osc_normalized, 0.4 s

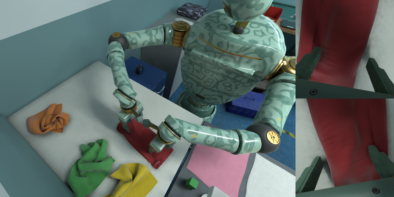R 552 -201 802, 1 17 -98, 99 -12 -1, 81. L 565 -57 806, -3 -18 -98, -99 12 0, 81. Base. Camera 773 7 1405, -51 -32 -79, -57 82 4

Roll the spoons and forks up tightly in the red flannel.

[-0.003, 0.001, -0.037, 0.000, 0.000, 0.000, -0.48, 0.003, -0.002, -0.042, 0.002, 0.004, -0.005, -0.47, 0.000, 0.000, 0.000]
